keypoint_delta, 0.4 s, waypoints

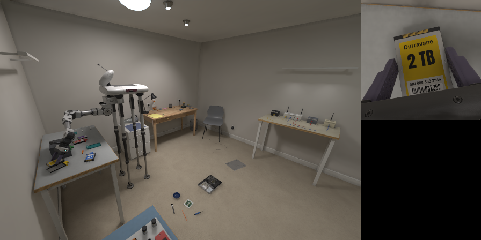R -1028 713 955, -31 78 -55, -87 0 49, 69. Base. Camera 784, 1 33 94, 100 -2 0

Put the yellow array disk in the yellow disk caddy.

R495516498491501506508501497 B500500500
